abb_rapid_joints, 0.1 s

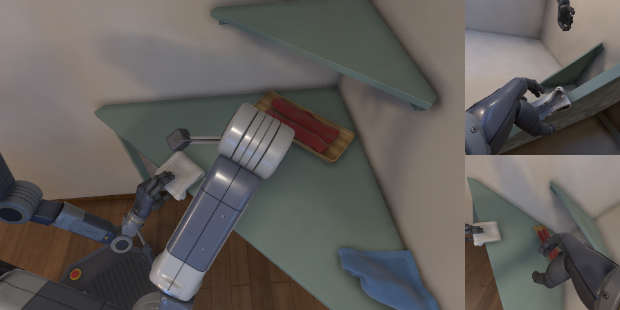R joints 39 80 -42 71 82 -96 -30, 575 -221 323, 3 4 -100, 58 81 5, 42, tips 15 18 124, 24 75 126, 7 76 125, -10 40 66, -22 39 59. L joints 91 -16 -117 34 -158 -93 146, 446 20 -6, 98 20 -8, -8 -2 -100, 70, tips 15 -4 124, 24 -89 125, 6 -89 125, -10 -40 66, -21 -39 60. Torso joints 553. Base. Camera 393 -495 776, 28 52 -81, 84 -54 -5
T_ROB_R: MoveAbsJ [39.2,80.1,-41.9,70.5,82.2,-95.6,-29.5], vmax, fine, tool0;
T_ROB_R: g_MoveTo 42.0;
T_ROB_R: Set_thumb [15.0,18.5,124.4];
T_ROB_R: Set_index [23.9,75.1,125.7];
T_ROB_R: Set_middle [6.6,75.8,125.0];
T_ROB_R: Set_ring [-10.2,40.3,66.0];
T_ROB_R: Set_little [-21.7,39.3,59.3];
T_ROB_L: MoveAbsJ [91.3,-16.4,-116.6,33.8,-158.3,-93.0,146.2], vmax, fine, tool0;
T_ROB_L: g_MoveTo 70.2;
T_ROB_L: Set_thumb [14.7,-4.0,124.2];
T_ROB_L: Set_index [24.0,-89.0,125.0];
T_ROB_L: Set_middle [6.5,-89.2,125.0];
T_ROB_L: Set_ring [-9.9,-40.4,66.2];
T_ROB_L: Set_little [-21.1,-38.7,59.8];
Set_torso [552.8];
Set_base [0.0,0.0,0.0];

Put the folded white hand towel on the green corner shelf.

T_ROB_R: g_MoveTo 42.5;
T_ROB_R: Set_thumb [15.1,17.8,124.6];
T_ROB_R: Set_index [24.0,75.1,125.7];
T_ROB_R: Set_middle [6.5,76.2,125.5];
T_ROB_R: Set_ring [-10.2,40.7,65.8];
T_ROB_R: Set_little [-21.4,39.3,59.4];
T_ROB_L: MoveAbsJ [93.3,-16.7,-117.1,33.6,-159.5,-92.3,146.9], vmax, fine, tool0;
T_ROB_L: Set_thumb [14.7,-4.1,124.3];
T_ROB_L: Set_index [23.9,-89.2,125.0];
T_ROB_L: Set_middle [6.4,-89.6,125.0];
T_ROB_L: Set_ring [-9.9,-40.5,65.6];
T_ROB_L: Set_little [-21.3,-39.1,59.4];
Set_base [0.1,-0.1,0.0];
